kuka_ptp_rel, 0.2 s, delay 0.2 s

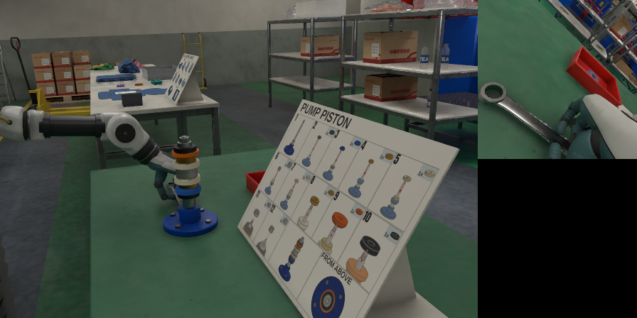R joints 28 9 56 5 -44 0, 594 -325 807, 5 -5 -100, 100 -7 5, 6, tips 18 32 106, 18 61 109, 7 45 63, -11 43 56, -22 42 51. Torso joints 444. Base. Camera 333 -1316 1209, 38 88 -29, 91 -40 -4

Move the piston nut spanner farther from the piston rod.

PTP_REL {A1 -0.05, A2 0.00, A3 0.09, A4 -0.02, A5 -0.03, A6 0.02}
GRIP(23.4)
SET_thumb({thumb_x -1.0, thumb_y -6.5, thumb_z -0.1})
SET_index({index_x -0.7, index_y 8.6, index_z -1.1})
SET_middle({middle_x 0.0, middle_y -0.5, middle_z 5.6})
SET_ring({ring_x 0.2, ring_y -1.2, ring_z 4.6})
SET_little({little_x 0.1, little_y -1.5, little_z 2.6})
